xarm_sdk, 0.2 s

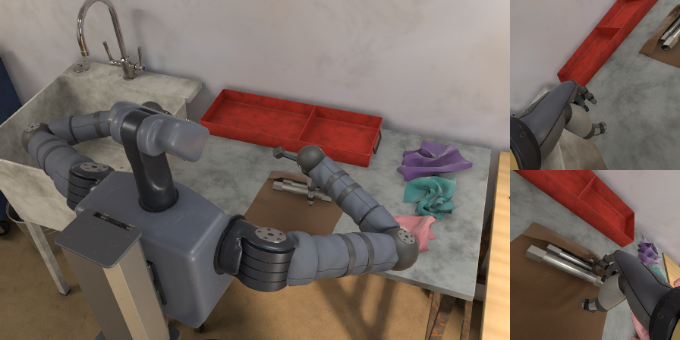R 522 -139 38, -10 0 -99, 99 0 -10, 47, tips 15 4 124, 15 89 125, 7 44 74, -10 40 66, -21 39 59. L 461 250 102, 0 0 -100, -98 17 1, 27, tips 15 -18 124, 15 -76 126, 7 -44 74, -10 -41 65, -21 -39 59. Base. Camera -472 -558 1141, 62 39 -68, 48 -87 -6
right.set_servo_cartesian([521.9, -139.2, 38.1, -174.0, -0.1, 90.1])
right.set_gripper_position(417)
right.move_thumb(15.1, 4.3, 124.1)
right.move_index(14.9, 89.4, 125.4)
right.move_middle(6.6, 43.5, 73.9)
right.move_ring(-9.8, 40.1, 65.8)
right.move_little(-21.5, 38.7, 59.3)
left.set_servo_cartesian([461.2, 249.7, 102.4, 179.7, 0.1, -100.0])
left.set_gripper_position(242)
left.move_thumb(15.1, -17.5, 124.5)
left.move_index(15.3, -76.1, 125.5)
left.move_middle(6.6, -43.7, 73.8)
left.move_ring(-9.9, -40.7, 65.4)
left.move_little(-21.2, -39.2, 59.4)
base.move(0.0, 0.0, 0.0)

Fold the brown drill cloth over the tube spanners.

right.set_servo_cartesian([521.5, -133.1, 38.0, -174.0, -0.1, 90.2])
right.set_gripper_position(419)
right.move_thumb(15.0, 4.0, 124.1)
right.move_index(15.0, 89.5, 125.4)
right.move_ring(-9.9, 40.2, 65.0)
right.move_little(-21.1, 38.8, 59.1)
left.set_gripper_position(239)
left.move_thumb(15.3, -17.7, 124.5)
left.move_index(15.3, -75.4, 125.5)
left.move_middle(6.6, -43.5, 73.0)
left.move_ring(-9.9, -40.8, 65.6)
left.move_little(-20.6, -38.8, 58.8)
base.move(-0.1, 0.0, 0.0)
